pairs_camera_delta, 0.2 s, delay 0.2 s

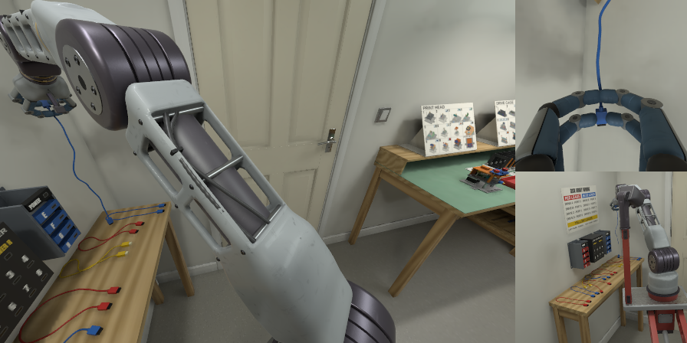R -627 -186 550, -64 33 70, -56 42 -71, 0, tips 18 -6 131, 18 5 131, -18 14 132, -18 -14 131. Base. Camera 1414, 0 -86 -51

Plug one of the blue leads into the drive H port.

position x=+0 y=+2 z=+2 rotation rx=+0.0 ry=+0.0 rz=+0.0 thumb thumb_x=+0 thumb_y=+26 thumb_z=-27 index index_x=+0 index_y=-36 index_z=-39 middle middle_x=+0 middle_y=-39 middle_z=-39 ring ring_x=+0 ring_y=+37 ring_z=-35
